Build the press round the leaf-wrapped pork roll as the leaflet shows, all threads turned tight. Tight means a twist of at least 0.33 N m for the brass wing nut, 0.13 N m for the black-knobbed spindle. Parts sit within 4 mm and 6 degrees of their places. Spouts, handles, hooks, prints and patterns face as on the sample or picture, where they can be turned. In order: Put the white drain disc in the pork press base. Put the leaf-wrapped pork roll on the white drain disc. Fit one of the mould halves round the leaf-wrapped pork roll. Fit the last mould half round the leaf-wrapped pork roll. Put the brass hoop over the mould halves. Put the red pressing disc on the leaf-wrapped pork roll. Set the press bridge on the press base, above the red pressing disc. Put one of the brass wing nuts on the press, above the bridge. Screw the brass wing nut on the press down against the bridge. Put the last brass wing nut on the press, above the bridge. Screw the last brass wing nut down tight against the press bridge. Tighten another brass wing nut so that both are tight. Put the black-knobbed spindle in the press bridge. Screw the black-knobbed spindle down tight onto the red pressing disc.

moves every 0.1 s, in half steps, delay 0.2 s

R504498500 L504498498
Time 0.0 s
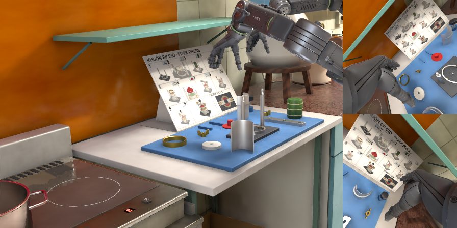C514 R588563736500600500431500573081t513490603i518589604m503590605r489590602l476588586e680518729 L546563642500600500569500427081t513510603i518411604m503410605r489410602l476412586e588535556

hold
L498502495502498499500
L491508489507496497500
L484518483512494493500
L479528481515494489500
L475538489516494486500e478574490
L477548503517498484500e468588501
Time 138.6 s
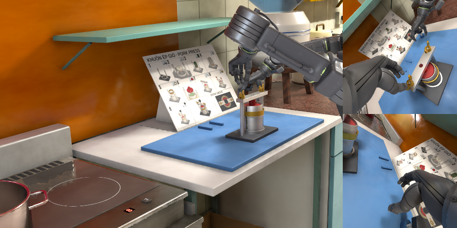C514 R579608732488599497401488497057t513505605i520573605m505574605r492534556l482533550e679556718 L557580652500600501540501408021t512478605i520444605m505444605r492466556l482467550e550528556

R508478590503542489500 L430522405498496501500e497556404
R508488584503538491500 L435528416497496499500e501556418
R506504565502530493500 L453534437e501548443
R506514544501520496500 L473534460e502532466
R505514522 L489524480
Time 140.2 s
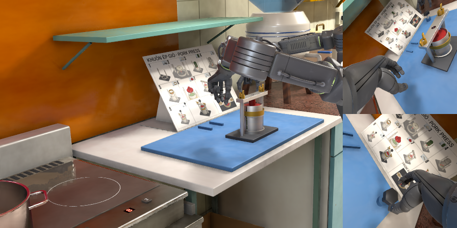C514 R581609754497600501405497531056t512505605i520573605m505573605r492534555l482533550e672554717 L540588630500600499543499410022t512478605i520444605m505444605r492466556l482467550e550542533

R503522497t500510500i500489500m500488500r500500501e494506500
R503510497t500503500i500499500m500499500
Rt500508499i499497500m500497499r500500498l500500499
Rt500499500i500496500m500496500r500500499l499500500
Ri500495500m500495500
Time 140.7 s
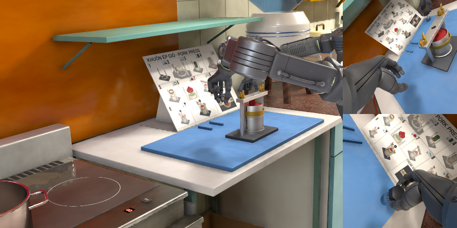C514 R581615754497600501405497531040t513513605i520565605m505566606r492534556l483533550e671555717 L540588630500600499543499410022t512478605i520444605m505444605r492466556l482467550e550542533

Rt500501500i500499500m501500500r500500501
Rt501508499i500500499m500501499r500501500
Rt501513498i500498499m500499499r500500498l501500498
Rt501514497i499496499m500495498
R501494497t501511498i499494499r500500498
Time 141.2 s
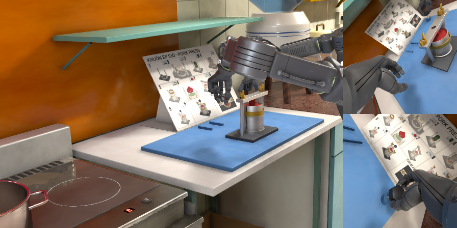C514 R581615754497600501405497531036t513515604i520564605m505564605r492534555l482533550e671555717 L540589630500600499543499410022t512478605i520444605m505444605r492466556l482467550e550542533

R501476497t501511498i499493499m500493498r500500498l501500498
R501452497r500500498
R501422497t500511498r500500498l501500498
R502398493m500494499r500500498l500500498
R501386477500502500500e507448489
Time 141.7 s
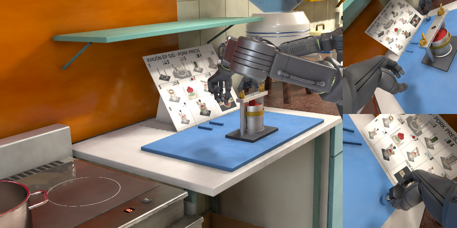C514 R581608754497600501405497531035t513516604i520564605m506564605r492534552l483533547e672552717 L540589630500600499543499410022t512478605i520444605m505444605r492466556l482467550e550542533

R497388457r500500498l500500498e508440485
R494406428500504500500e510442484
R491428406500504500500e511444482
R488450390500506500500r500501498l500501499e508446480
R487466382e502448479
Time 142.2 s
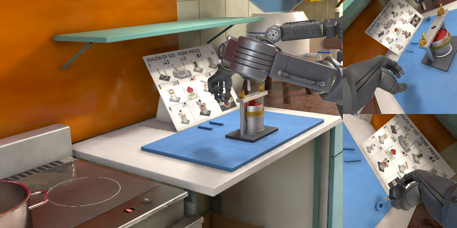C514 R580585743497600501406496533035t513516604i520563605m506564605r492534549l482533544e675539714 L540589630500600499543499410022t512478605i520444605m505444605r492466556l482467550e550542533

R488474378498506501500e495452477
R488478378498506501500e490454474
R488478378497506499500e480452471
R488478378499506498500r499501499l500501499
R488478378500506500500
